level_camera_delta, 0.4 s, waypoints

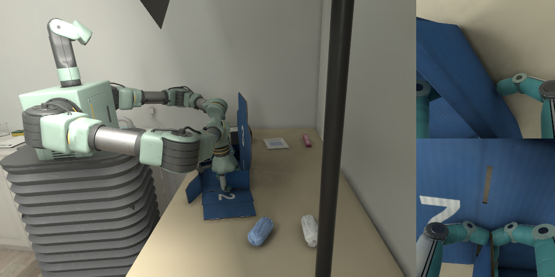R 39 496 848, 13 99 0, 37 -4 93, 3, tips 0 -2 127, 6 10 126, -7 13 126. L 18 476 1091, 0 100 0, -2 0 100, 32, tips 0 24 133, 21 -12 132, -21 -12 132. Base. Camera 1273, -3 32 95, 100 9 0

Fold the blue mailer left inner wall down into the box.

R499518497499501501497t500509496i494489494m504489495 L501497502501500500555t500532514i526484514m474484514 B500500500
